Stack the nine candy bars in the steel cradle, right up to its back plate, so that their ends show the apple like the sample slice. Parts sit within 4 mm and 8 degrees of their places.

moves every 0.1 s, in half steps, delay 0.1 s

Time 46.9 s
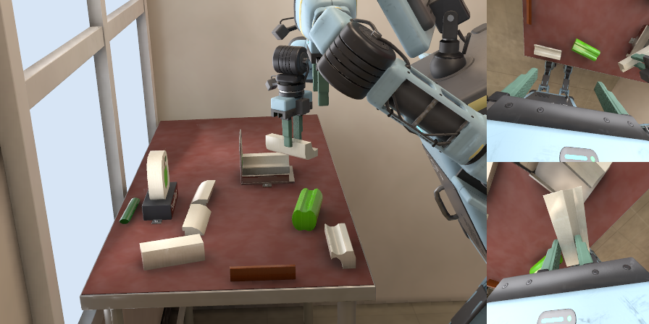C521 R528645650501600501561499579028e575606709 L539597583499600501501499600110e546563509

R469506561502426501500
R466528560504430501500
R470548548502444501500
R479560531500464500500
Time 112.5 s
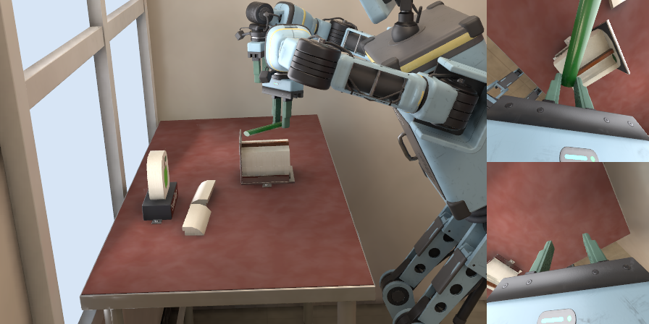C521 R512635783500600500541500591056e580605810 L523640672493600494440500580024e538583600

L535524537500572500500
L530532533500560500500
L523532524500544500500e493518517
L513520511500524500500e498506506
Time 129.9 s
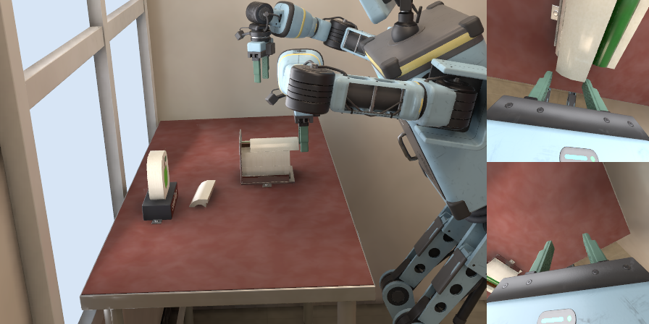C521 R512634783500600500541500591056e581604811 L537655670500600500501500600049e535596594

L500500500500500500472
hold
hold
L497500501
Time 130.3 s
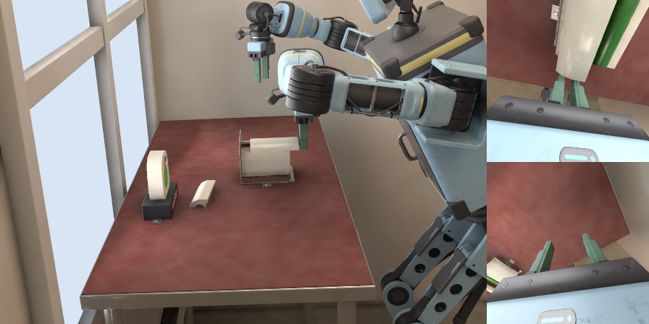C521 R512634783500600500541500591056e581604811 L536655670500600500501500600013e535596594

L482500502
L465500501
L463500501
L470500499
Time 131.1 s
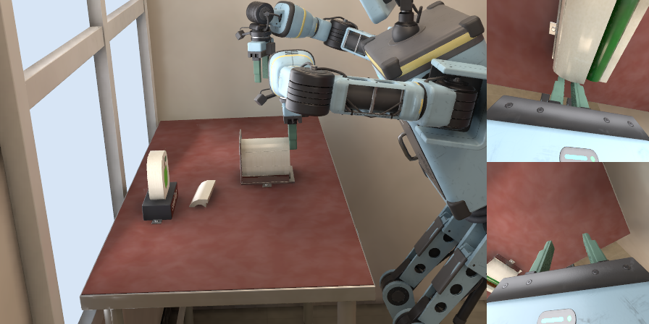C521 R512634783500600500541500591056e581604811 L529655670500600500501500600013e535597594

L523498501
hold
hold
hold
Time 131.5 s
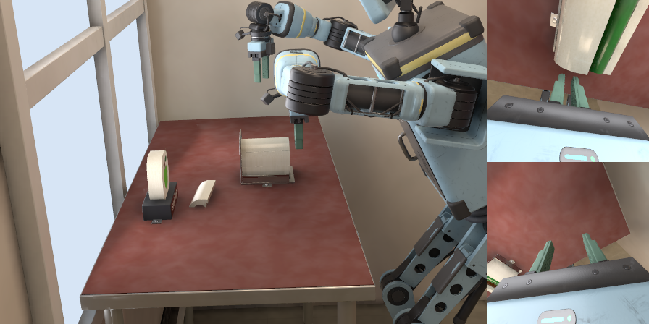C521 R512634783500600500541500591056e581604811 L533655670500600500501500600013e535596594

L496472499500498500540
L489442496500492500540
L464426488500476500540
L440430478500460500529e513460488
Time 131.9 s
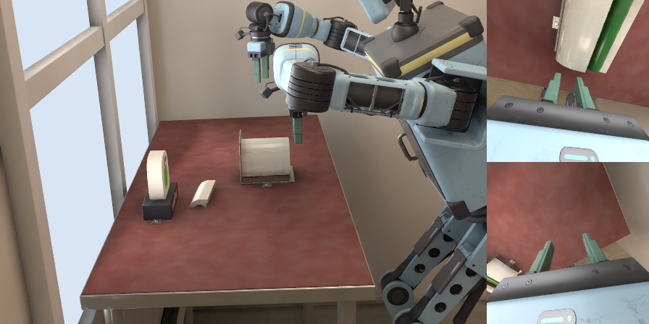C521 R512634783500600500541500591056e581604811 L532648670500600500498500600035e536593593

L419452470500448500500
L406478465500440500500
L403496462500436500500
L404502464500436500500
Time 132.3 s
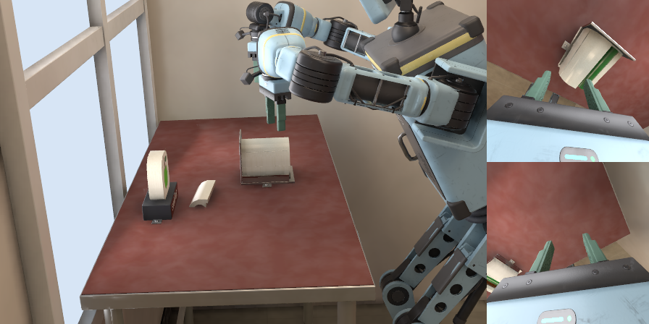C521 R512634783500600500541500591056e581604811 L515637664500600500461500592064e538588591

L403508464499436502500
L404516464499438502500
L409538469499440502500
L415562471499444502500e489526523
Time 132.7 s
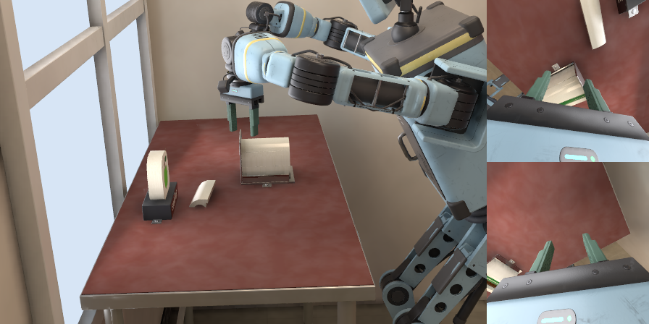C521 R512634783500600500541500591056e581604811 L494639655500600500422500563064e537590592

L417576471499446502500
L421576471499450502500
L436568477500458500500
L452548485499470502500
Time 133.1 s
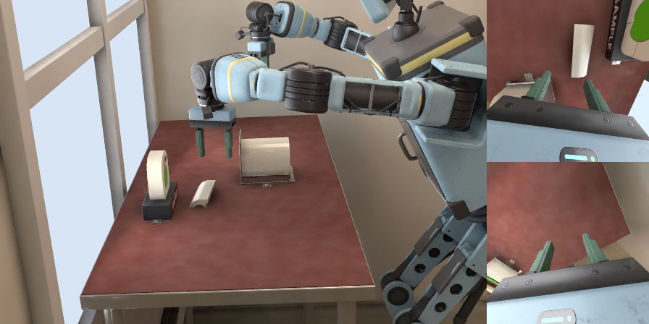C521 R512634783500600500541500591056e581604811 L476654648500600500403500526064e534598598

L475526492499484502500
L494508500
hold
L500502500
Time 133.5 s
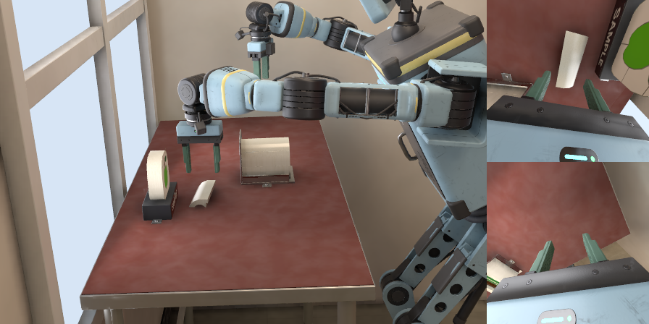C521 R512634783500600500541500591056e581604811 L469660646500600500401500511064e533603603

hold
L500500500
hold
hold
L497526492500498500500
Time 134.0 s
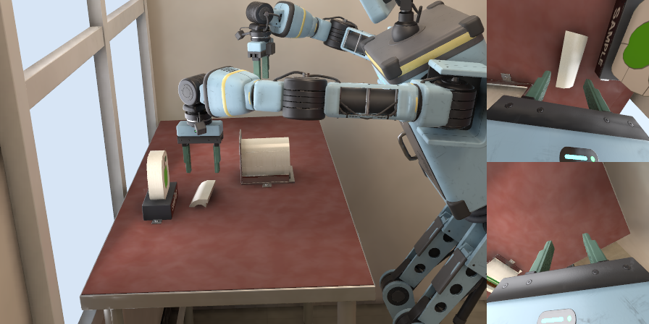C521 R512634783500600500541500591056e581604811 L469661646500600500401500512064e533603603

L494554487
L496568488
L497560492
L499542497
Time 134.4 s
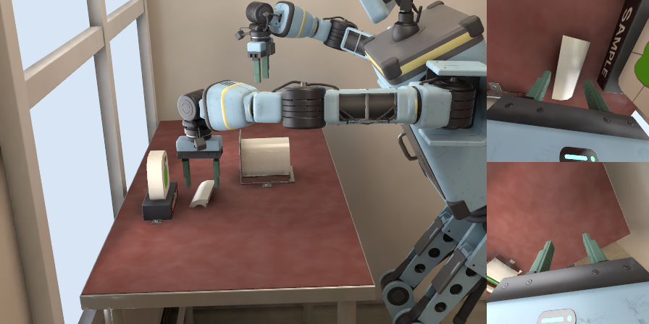C521 R512634783500600500541500591056e581604811 L469672644500600500401500511064e532608602

L500518500
L500504500
hold
hold
hold
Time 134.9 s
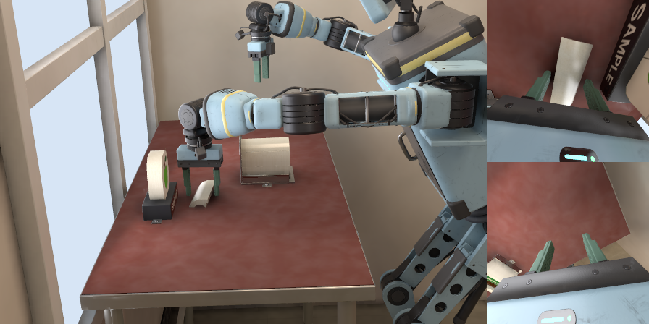C521 R512634783500600500541500591056e581604811 L469676644500600500401500511064e532611602

hold
L500500500500500500477
hold
hold
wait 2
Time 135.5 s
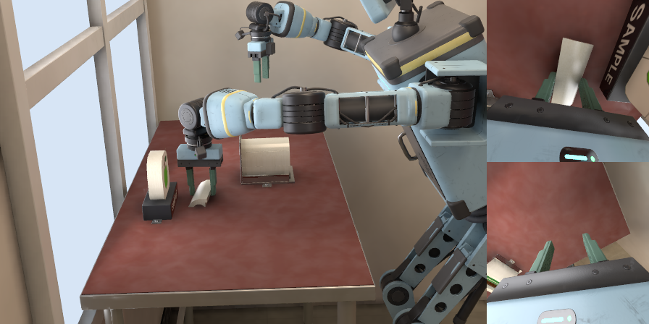C521 R512634783500600500541500591056e581604811 L468675644500600500401500511043e532611602

hold
L511504489500504500496
L530504467500512500500
L552506445501520498500
L568506430499526497500
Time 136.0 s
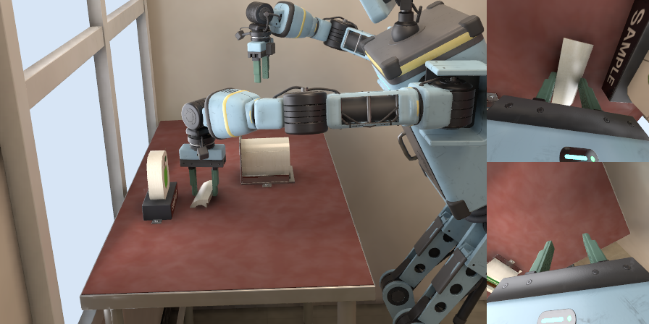C521 R512635784500600500541500591056e581604811 L471675641499600500401499515043e533610596

L580504428500530496500
L583504432500532496500
L586504439499536497500
L590504445499538497500e550488417
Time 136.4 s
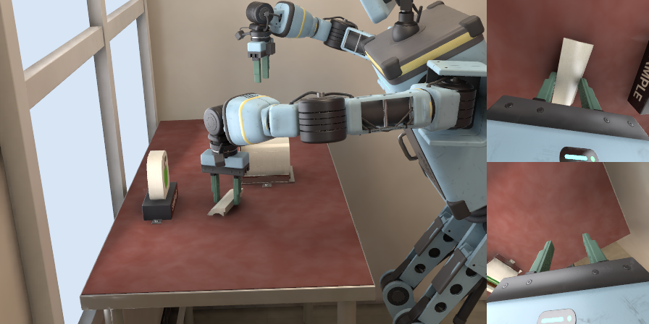C521 R512634783500600500541500591056e581604811 L489675625498600501408498539043e543607567

L595508456498540495500e546488432
L599508468498544495500
L600508481498546495500
L600508498498546495496
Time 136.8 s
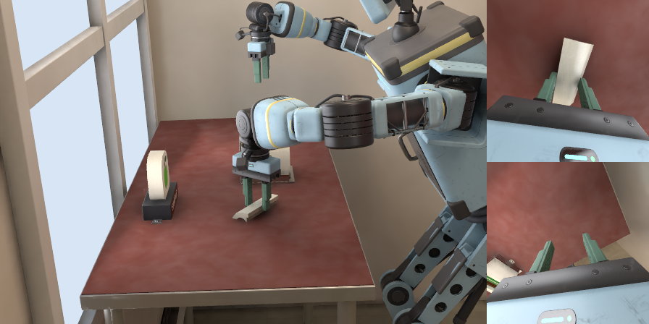C521 R512634783500600500540500591056e581604811 L506675618498600501422498563041e551605556

L599508517498546495509
L594508535497546497500
L585508551499546497500e484496518
L578508563499544497506e468494537
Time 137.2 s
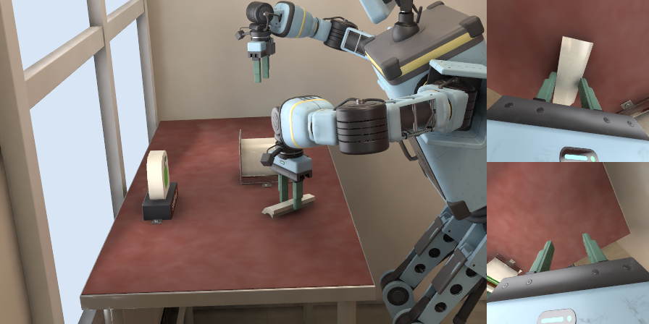C521 R512634783500600500541500591056e581604810 L527675621499600500447499585043e556605551

L572508574499540497500e456498551
L567508580499538497500e448500567
L561508586499536497500
L555508590499534497500
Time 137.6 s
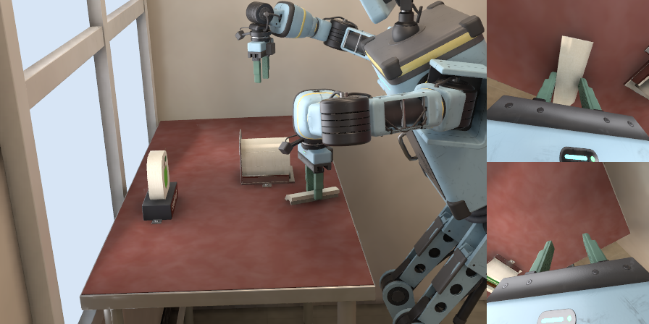C521 R512634783500600500541500591056e581604810 L542675636499600500475499597042e548604561

L547508587499530497500
L538508577500524500500
L527508556500518500500
L513508527e489498534
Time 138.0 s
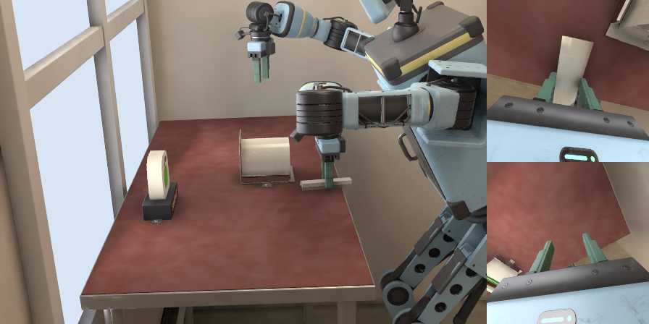C521 R512634783500600500541500591056e581604810 L551675655500600500497499600042e537604581

L504508506498502499521
hold
L500504500500500500500
hold
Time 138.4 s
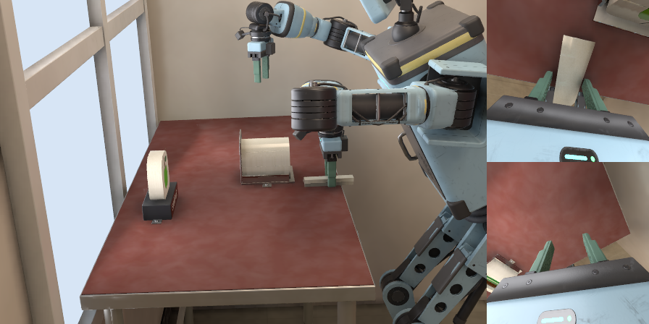C521 R512634783500600500541500591056e581604811 L553676658500600500500500600063e536604585

L514498501
L538498502
L555500502
L559500502
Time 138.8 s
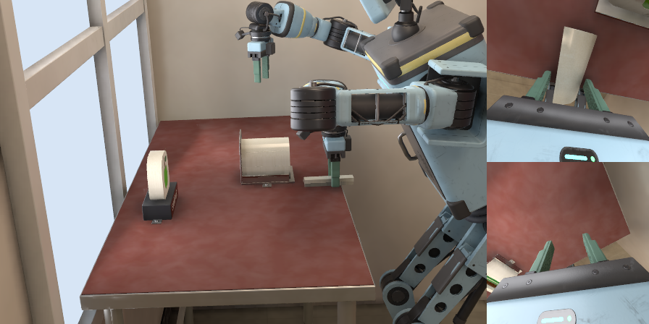C521 R512634783500600500541500591056e581604811 L557676658500600500501500600063e536604586

L545500501
L522500500
hold
hold
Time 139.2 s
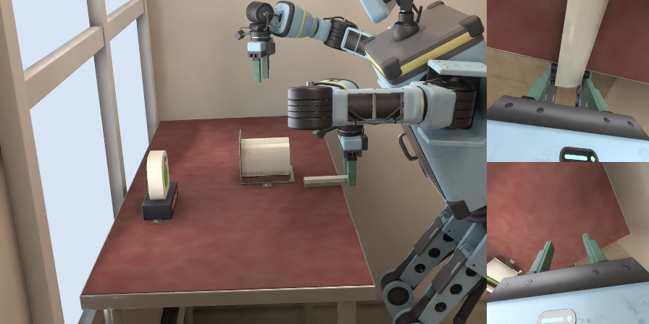C521 R512634783500600500541500591056e581604811 L566676658500600500501500600063e535605590

hold
hold
L497504503500498500500
L495508507500496500500
L496516505
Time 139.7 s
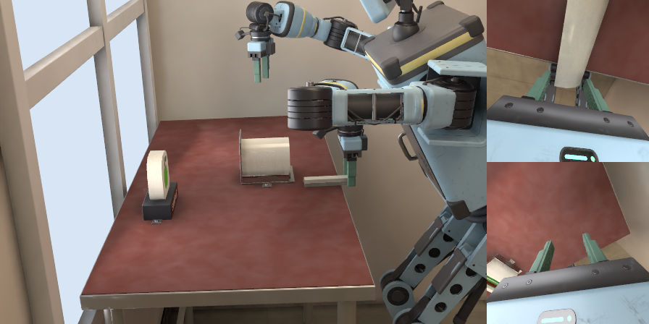C521 R512634783500600500541500591056e581604811 L566676659500600500499500600063e535605590

L499520502500498500460
L500512500500500500460
L500504500500500500460
L500500500500500500460
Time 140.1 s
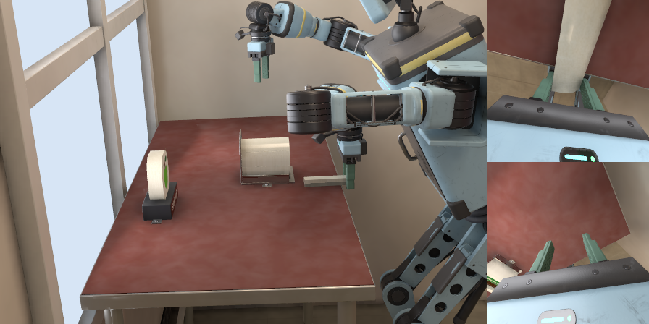C521 R512634783500600500541500591056e581604811 L565679659500600500498500600049e534607591

L500498500500500500490
L500482500500500500490
L497460501500500500490e504466501
L491430507
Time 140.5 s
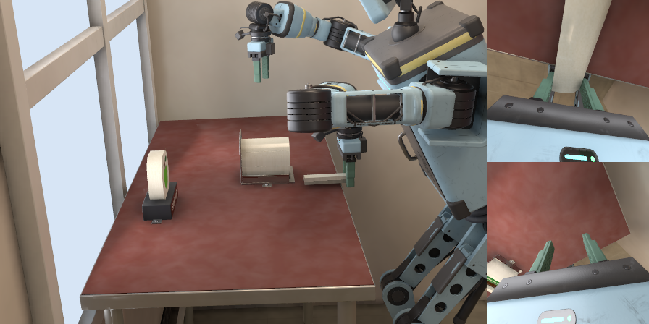C521 R512634783500600500541500591056e581604811 L565675659500600500498500600048e534604591

L482402512
L474384516
L468386522
L443412540497502501500e506454522
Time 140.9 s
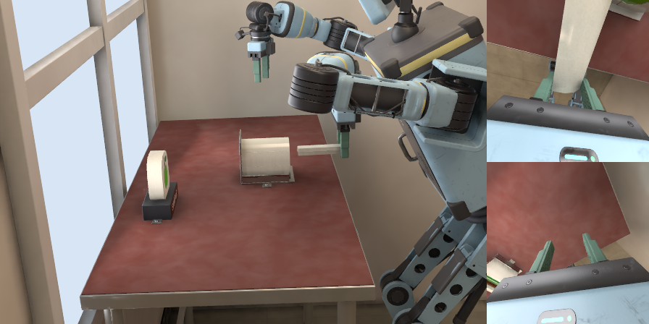C521 R512634783500600500541500591056e581605810 L560651663500600501498499600048e537591590

L419446558e498472542
L401480571500502500500e491496550
L399508572502502501500
L414518559501502503500
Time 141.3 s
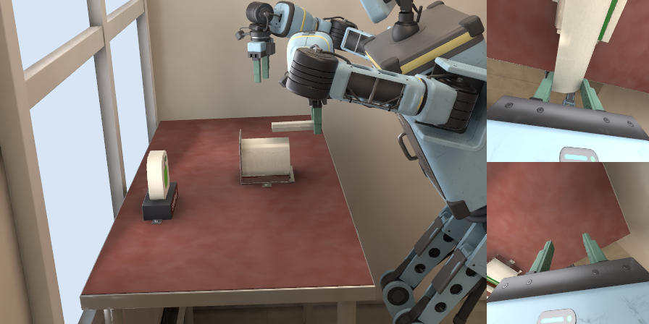C521 R512635783500600500541500591056e581604811 L543644675501600500500500600048e536588597

L438518542
L465514523
hold
hold
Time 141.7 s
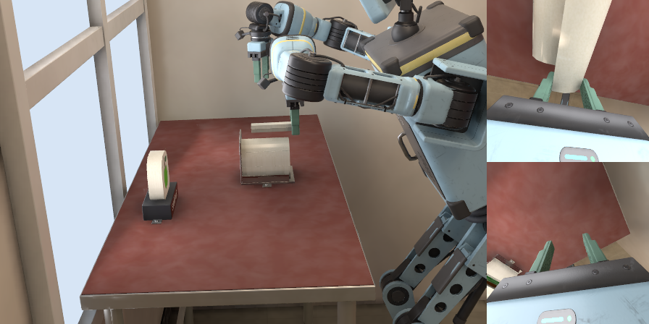C521 R512634783500600500540500591056e581604810 L531647683500600500501500600048e534592606

hold
hold
L495510502500502500500
L492520503
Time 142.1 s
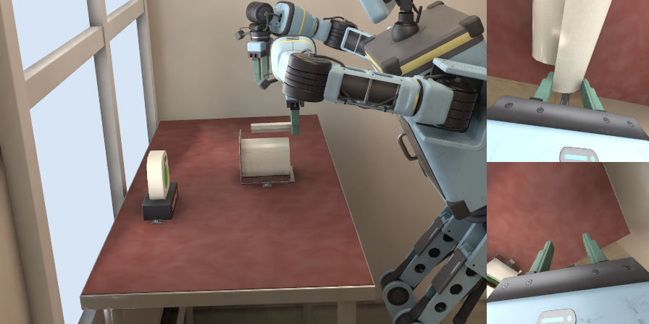C521 R512634783500600500540500591056e581604810 L531648683500600500501500600048e534592606

L495530502
L497530501500500500500
L499522497
L500512496
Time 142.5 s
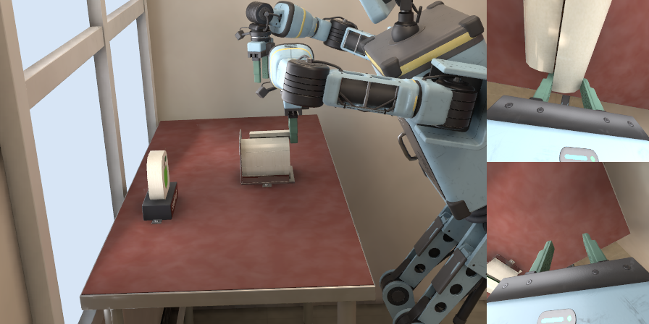C521 R512634783500600500541500591056e581604811 L530654683500600500502500600048e534595607

L500510496
L501510496
L501506498
L500504500500500500510
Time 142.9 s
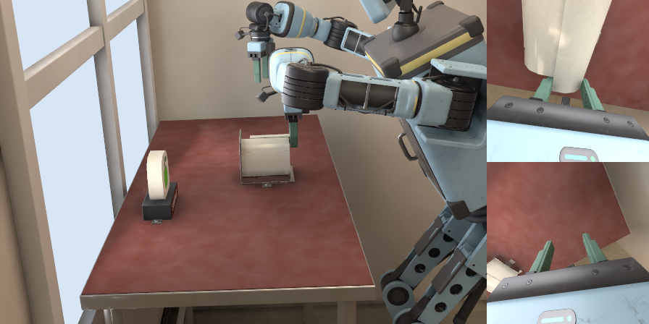C521 R512634783500600500541500591056e581604811 L530656682500600500502500600048e533597606

hold
L500500500
hold
L503498499
L522494500
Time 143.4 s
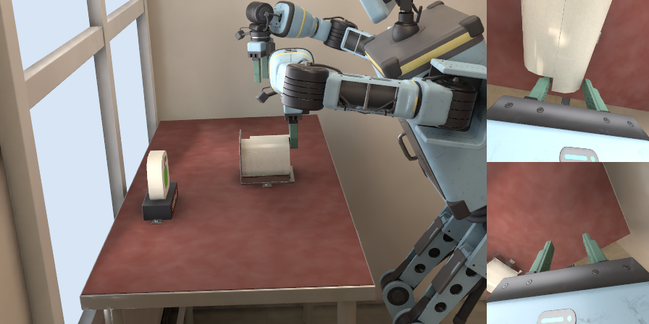C521 R512634783500600500541500591056e581604811 L530656682500600500502500600058e533597606

L537490499499500502500
L529492498
L511496500
hold
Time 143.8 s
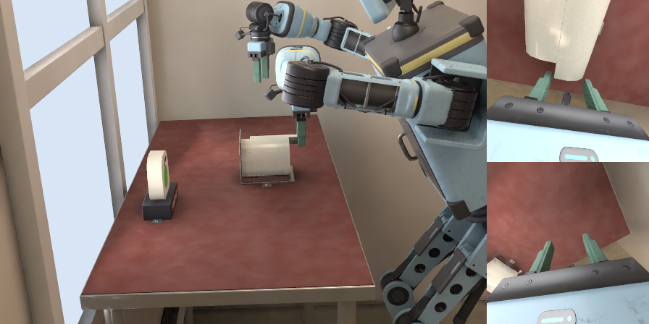C521 R512634783500600500541500591056e581604811 L536655682499600500502500600058e534595606

L500500500500500500460
L500500500500500500460
L500500500500500500460
L500500500500500500472
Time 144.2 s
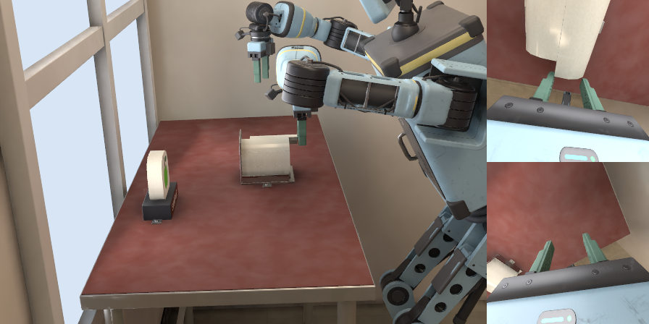C521 R512634783500600500541500591056e581604811 L536655682499600500502500600034e534595606

hold
hold
L496500500
L482500502
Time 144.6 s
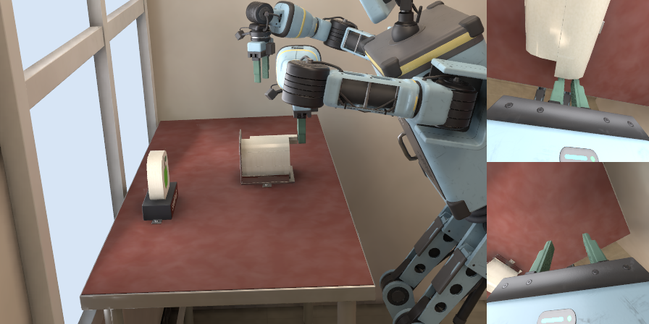C521 R512634783500600500541500591056e581604811 L536655682499600500502500600014e534595606

L470500501
L468500500
L472500500
hold
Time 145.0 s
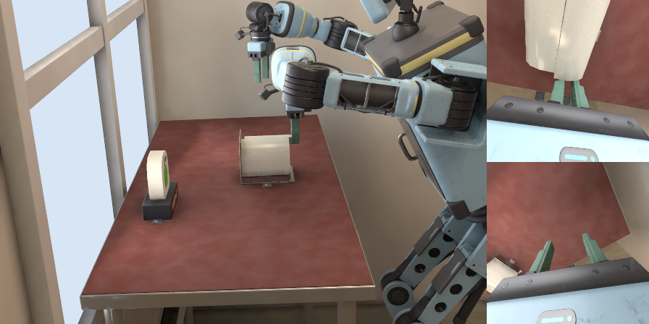C521 R512634783500600500541500591056e581604811 L531655682500600500502500600014e534596606

hold
L515500500e502490501
L528500500
L523500501
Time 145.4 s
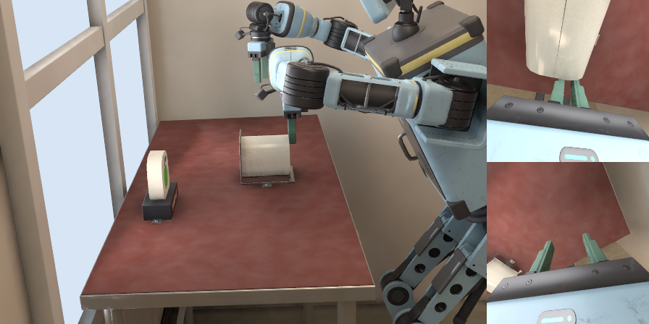C521 R512634783500600500541500591056e581604811 L530655682500600500501500600014e534596606

hold
hold
hold
L500478494500500500540
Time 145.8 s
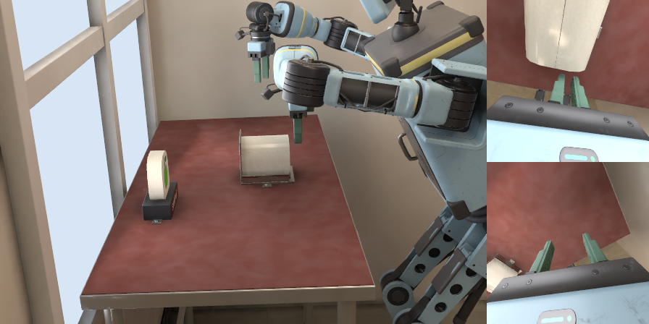C521 R512634783500600500541500591056e581604811 L533655682499600500502500600014e534595606

L499452487500500500540
L497426480500500500540
L496408477500500500540
L497400475500500500540
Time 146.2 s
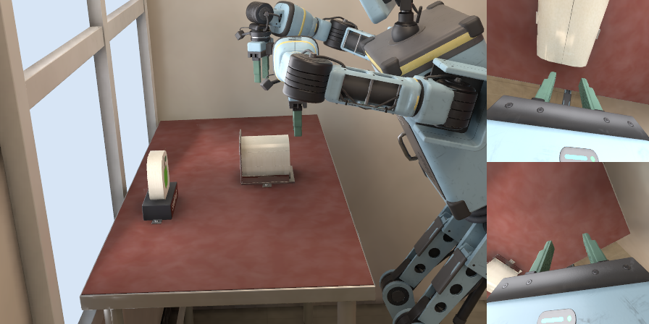C521 R512634783500600500541500591056e581604811 L533645680499600500502500600052e535591603

L497402475501500498538e520450478
L497420480
L499444487
L498472493
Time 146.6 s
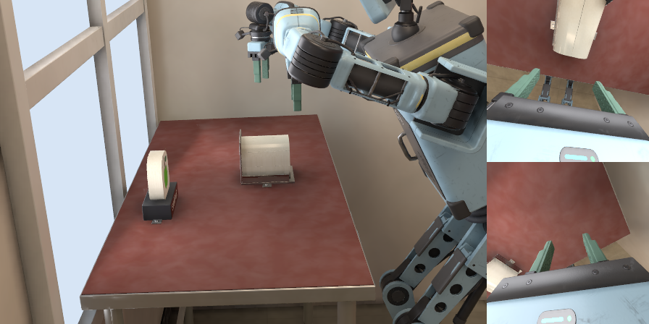C521 R512634783500600500541500591056e581604811 L532623674500600500502500600104e539580598

L499490497
L500500500
hold
hold
hold
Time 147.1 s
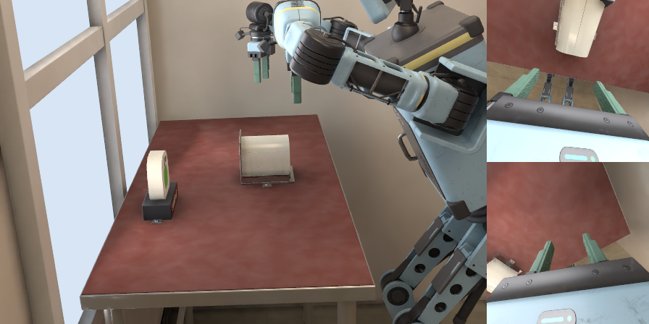C521 R512634783500600500541500591056e581604811 L532621674500600500502500600104e539579598

hold
L500502500
hold
hold
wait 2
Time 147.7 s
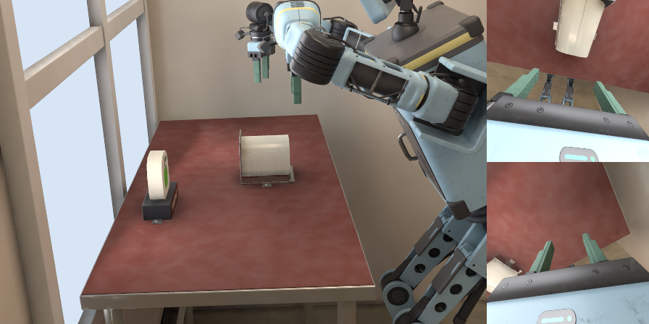C521 R512634783500600500541500591056e581604811 L532621674500600500502500600104e539579598

hold
hold
hold
hold
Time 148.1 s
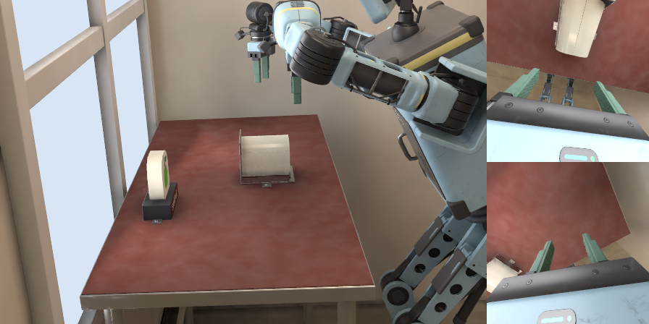C521 R512634783500600500541500591056e581604811 L532621674500600500502500600104e539579598

done
